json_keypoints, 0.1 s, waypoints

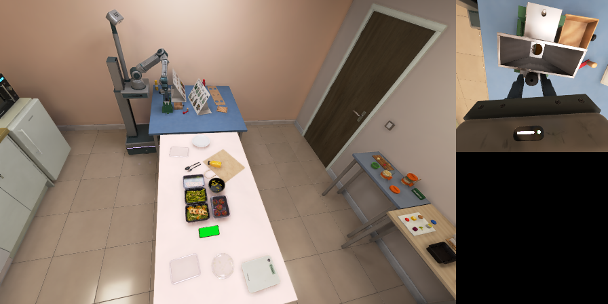R 369 -298 188, 0 0 -100, 98 21 0, 34. Base. Camera 398 -2323 1430, 27 64 -72, 96 -26 13
{"arm": {"points": [368.4, -297.8, 307.7, 342.0, -303.7, 187.7, 395.2, -292.5, 187.7]}, "base": [0.0, 0.0, 0.000]}

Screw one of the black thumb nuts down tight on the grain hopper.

{"arm": {"points": [367.8, -299.0, 310.5, 343.7, -311.9, 190.5, 392.7, -286.3, 190.6]}, "base": [-0.1, 0.0, 0.000]}
